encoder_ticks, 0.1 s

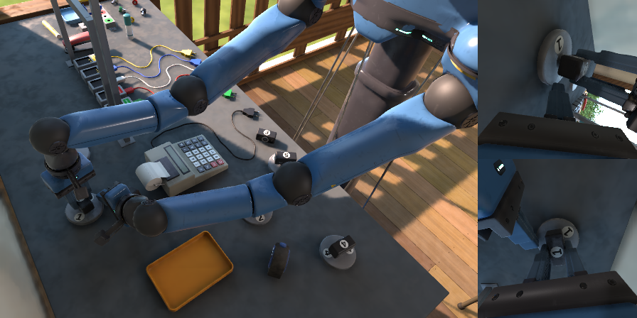R joints 3 60 44 0 -104 79, 731 -244 920, 1 0 -100, 99 15 1, 28. L joints -25 51 40 54 -60 -160, 679 -234 896, 17 -85 -51, 8 -50 86, 0. Torso joints 582. Base. Camera 782 315 1678, -46 -43 -78, -76 64 9
2077,2735,2549,2048,868,2945,28,1765,2625,2497,2659,1367,223,0,582,0,0,2048

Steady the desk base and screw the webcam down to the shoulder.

2078,2737,2545,2050,864,3088,0,1762,2637,2457,2657,1378,214,1,581,0,0,2048
